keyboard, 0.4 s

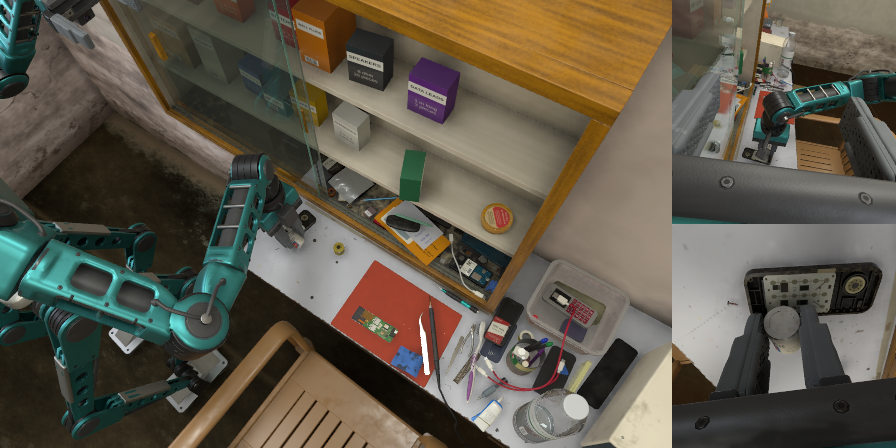R -177 934 455, 18 97 -14, 62 0 79, 27. L -417 540 664, 80 7 -59, -59 -3 -81, 94. Camera 960, -8 89 45, 100 9 0

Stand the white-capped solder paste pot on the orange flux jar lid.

R> d2 r13 x9
